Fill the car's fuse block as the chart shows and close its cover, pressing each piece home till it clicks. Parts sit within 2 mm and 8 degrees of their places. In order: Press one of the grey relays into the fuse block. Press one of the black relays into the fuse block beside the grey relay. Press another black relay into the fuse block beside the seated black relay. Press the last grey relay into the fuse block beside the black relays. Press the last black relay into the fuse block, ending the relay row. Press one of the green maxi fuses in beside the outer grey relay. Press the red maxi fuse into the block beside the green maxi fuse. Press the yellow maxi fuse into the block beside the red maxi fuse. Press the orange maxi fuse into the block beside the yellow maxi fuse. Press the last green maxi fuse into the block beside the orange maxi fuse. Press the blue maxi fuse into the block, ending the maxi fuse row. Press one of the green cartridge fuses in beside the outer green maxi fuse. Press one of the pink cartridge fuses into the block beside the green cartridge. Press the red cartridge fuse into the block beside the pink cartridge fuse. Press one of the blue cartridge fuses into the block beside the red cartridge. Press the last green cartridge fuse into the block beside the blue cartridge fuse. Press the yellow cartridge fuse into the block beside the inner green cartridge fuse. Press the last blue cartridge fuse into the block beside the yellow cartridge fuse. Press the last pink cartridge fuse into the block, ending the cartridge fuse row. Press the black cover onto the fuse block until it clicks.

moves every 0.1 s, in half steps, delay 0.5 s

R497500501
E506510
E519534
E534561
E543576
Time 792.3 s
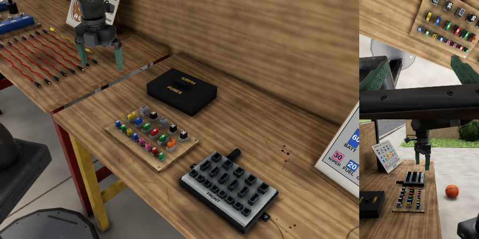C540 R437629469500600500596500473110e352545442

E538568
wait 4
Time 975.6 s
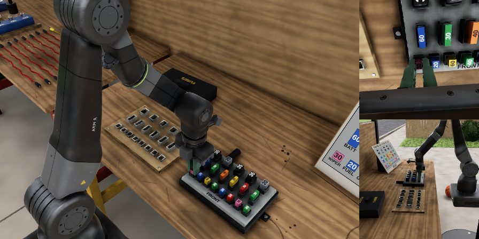C540 R508687412500600500572500430011e461553387

hold
hold
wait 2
R498490499
R498474499
R498458510500496500514
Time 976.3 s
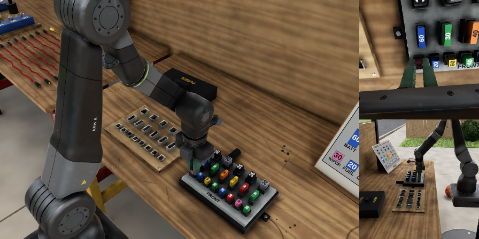C540 R508687412500600500572500430020e460553387

R496450531500492500500
R494456554500484500500
R493472570500474500500
R493488580500466500500
R493496583500464500500
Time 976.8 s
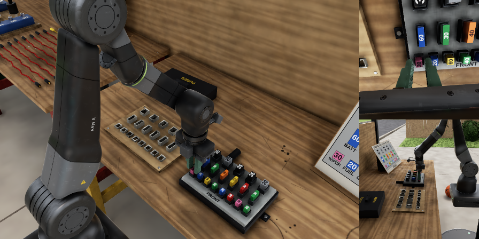C540 R508684412500600500572500430020e459552385

R492498582500464500500
R493498580500464500500
R493498580500464500500
R493500580502464501500
R493500580502464501500
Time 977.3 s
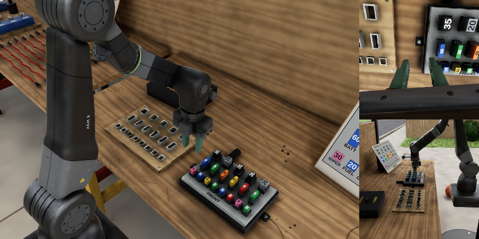C540 R507675426500600500583500445034e454551387

R493498580503464499500
R493498580501464498500
R491498579500464500500
R491500579500464500500
R493498580502464501500
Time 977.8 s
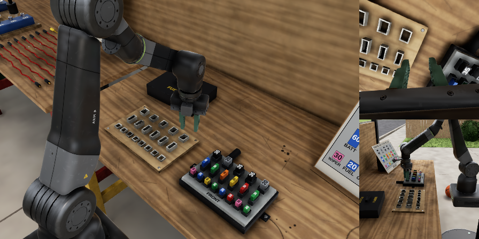C540 R505675449500600499597500475034e456556399

R493498580502462501500
R493498580501464498500
R493500580501464498500
R493498580502464501500
R493498580502464501500
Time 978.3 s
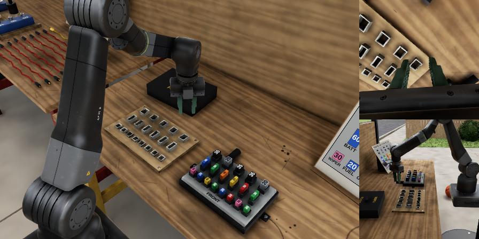C540 R503675470500600499600500509034e457562411

R494498579500464500500
R494500579501464498500
R493500580503464499500
R492500578502464501500
R492500578500464500500
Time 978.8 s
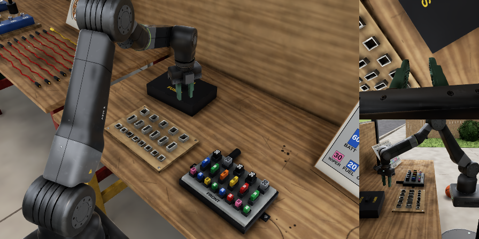C540 R502675493500600500591500542034e457572424

R493506573501472498500
R495512563503486499500
R498512542502496501500
hold
R499500502
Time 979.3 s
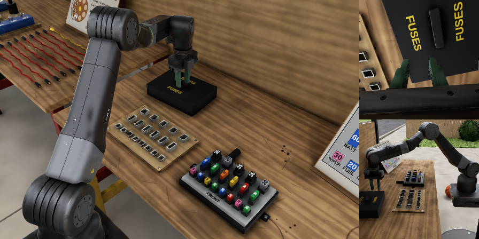C540 R500675514500600500572500569034e458585438

hold
R499498497
hold
hold
R501496498
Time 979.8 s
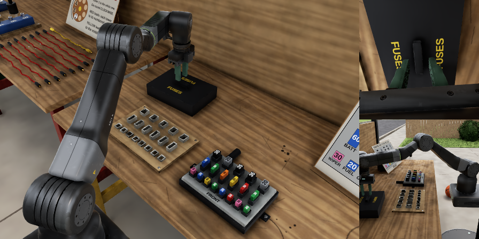C540 R499678529500600500562500578034e458599448

hold
R501496496
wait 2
R501518496
R499536494
R499540494
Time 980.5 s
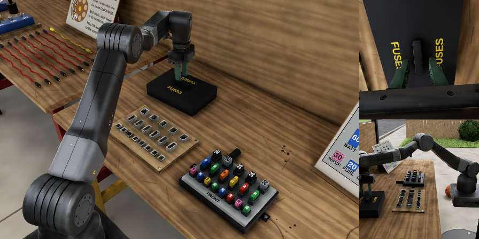C540 R499677529500600500562500578034e458599448

R498530496
R499516497
hold
hold
R501498496500502500466
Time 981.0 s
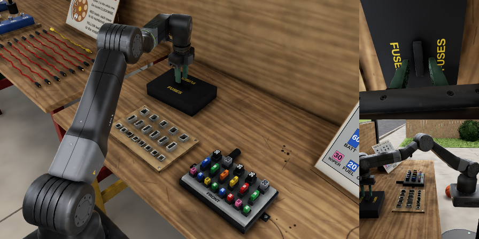C540 R499681528500600500562500578034e458599448

hold
hold
hold
hold
hold
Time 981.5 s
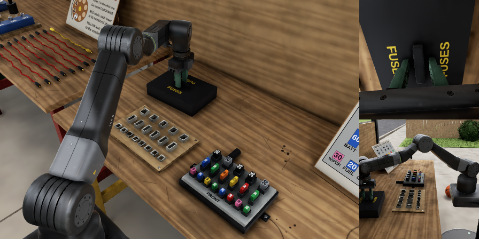C540 R499686528500600500562500578034e458601448

R499494497
R499478497
R499456497
R499430497
R501412491
R508408467
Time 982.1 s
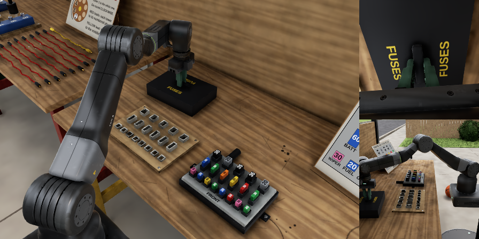C540 R499686528500600500563500578015e458600448

R517422441
R524450417500502500500
R527478402
R530492394500502500500
R531496392500502500500
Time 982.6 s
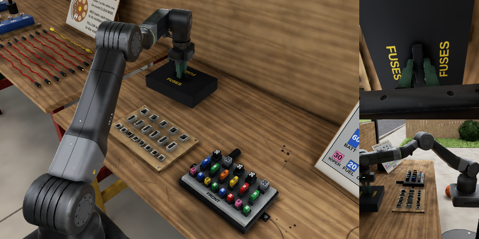C540 R499673527500600500563500578015e457596446

R530496394
R528498393498502499500
R528498393498504499500
R530498394
R530498394
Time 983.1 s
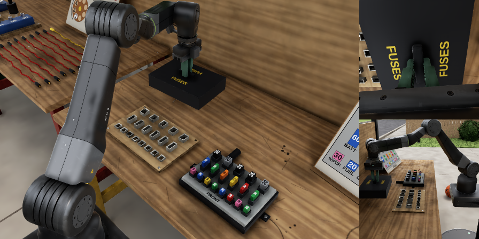C540 R505662506500600501564500577015e458577430

R530500394500502500500
R528500393500504500500
R527500395
R529500396
R529502396498502499500
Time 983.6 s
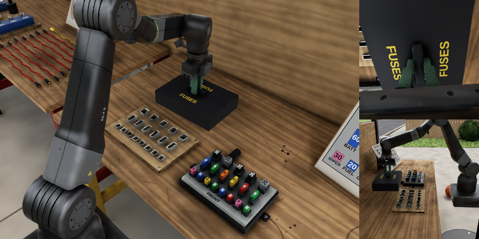C540 R513662478500600500566500576015e460564413

R530502394498504499500
R529502396
R527502395500502500500
R527502395
R529502396498502499500
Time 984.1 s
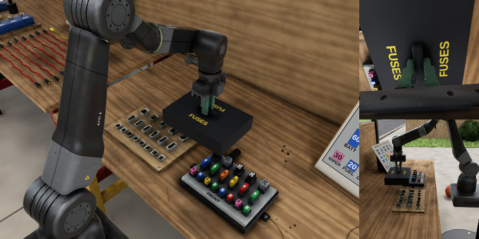C540 R521663451500600501567499574015e461557397

R528502400497502501500
R523502414
R517502434500502500500
R508500464
R501498488
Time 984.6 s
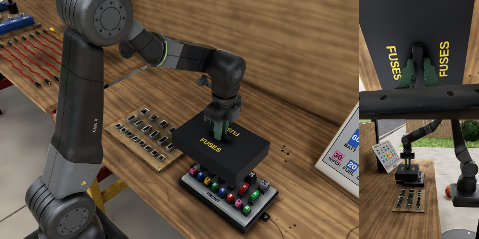C540 R529664423500600501568499573015e462553385

hold
hold
hold
hold
R497498501
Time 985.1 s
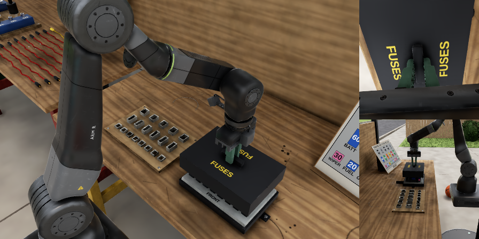C540 R534665403500600501570500572015e464552378

hold
R497498501
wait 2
R498520499
R496542499
R497554501499500497500
R498548499
R498536499500500500500
R498524499
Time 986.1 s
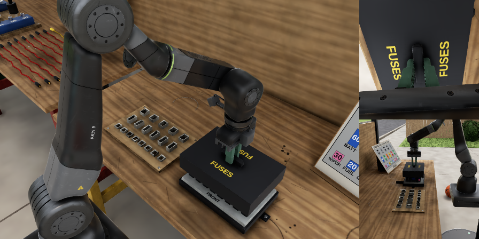C540 R534665403500600500570500572015e464552378

R498520499
R498518499
R498520499
R498524499
R498526499
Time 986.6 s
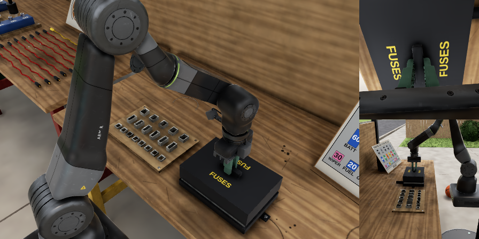C540 R534677403500600500569500572015e470555382

R498524499
R498510499
R498496499
R498492499
hold
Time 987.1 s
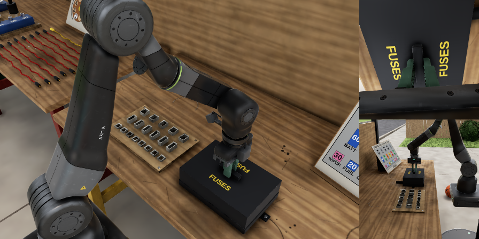C540 R534679403500600500569500572015e472556383

hold
R498494499500500500525
hold
hold
hold
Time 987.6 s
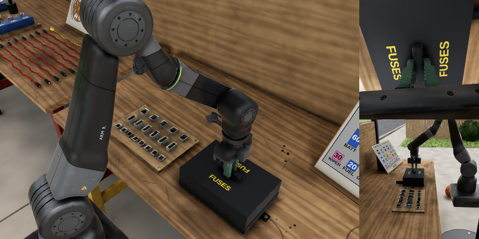C540 R534679403500600500569500572015e471555383

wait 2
R497496501
R497478501
R497456498
R491432492
R483416483
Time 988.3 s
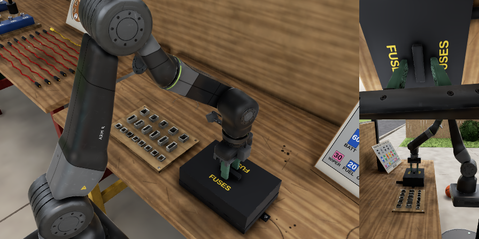C540 R534679403500600500569500572040e471555383

R469414471
R463422462
R466440464
R472456473
R485478487
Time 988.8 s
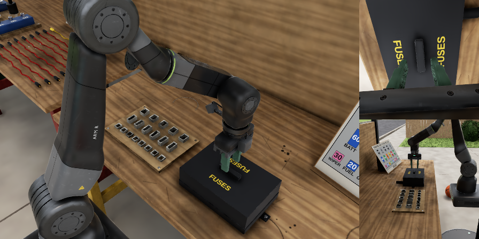C540 R533668402500600500569499572040e466552379

R493492495
hold
hold
hold
hold
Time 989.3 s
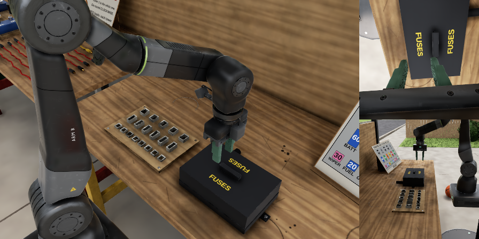C540 R525651394501600501569499572040e450547369

hold
hold
hold
hold
hold
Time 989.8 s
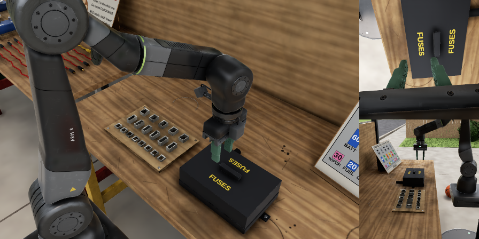C540 R525651394500600500569500572040e449546368

hold
hold
hold
hold
hold
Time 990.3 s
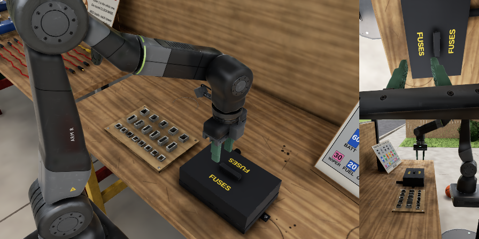C540 R525651394500600500569500572040e449546368

done
